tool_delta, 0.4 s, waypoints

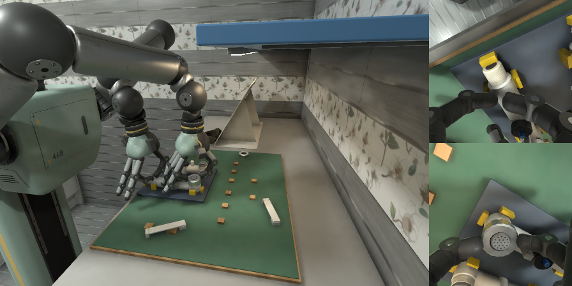R -66 336 567, -3 100 -1, -92 -3 -40, 32, tips 0 -26 129, 23 85 142, 0 23 130, -23 80 144. L -185 347 592, 18 98 0, 65 -12 75, 4, tips 0 11 128, 23 -102 130, 0 -10 130, -23 -101 130. Base. Camera 397, -1 37 93, 100 2 0

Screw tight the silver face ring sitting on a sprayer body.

R500500501501501463502t500499500i500502498m500501500r500500500 L501500503500500500505t500501501i500498499m500496503r500499499 B500500500
